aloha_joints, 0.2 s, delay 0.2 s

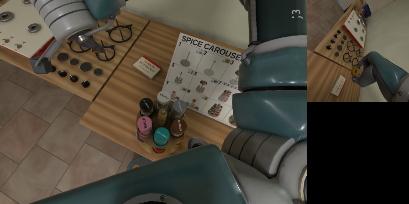R joints 113 21 -101 121 -117 81 -118, 480 49 320, 23 -33 -92, 83 56 1, 15, tips 16 25 124, 15 66 125, 6 45 63, -10 43 56, -22 41 51. Torso joints 725. Base. Head -17 66. Camera 113 -19 643, 39 -12 -91, -30 -95 0
[1.967, 0.369, -1.757, 2.103, -2.043, 1.412, -2.054, 0.16, 0.016, 0.025, 0.124, 0.015, 0.066, 0.125, 0.006, 0.045, 0.063, -0.010, 0.043, 0.056, -0.022, 0.041, 0.051, 0.725, 0.000, 0.000, 0.000, -0.302, 1.149]

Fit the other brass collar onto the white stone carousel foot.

[1.964, 0.366, -1.758, 2.095, -2.044, 1.409, -2.058, 0.01, 0.015, 0.030, 0.123, 0.015, 0.061, 0.125, 0.006, 0.045, 0.066, -0.010, 0.042, 0.059, -0.021, 0.040, 0.054, 0.725, -0.109, -0.038, -0.101, -0.299, 1.149]
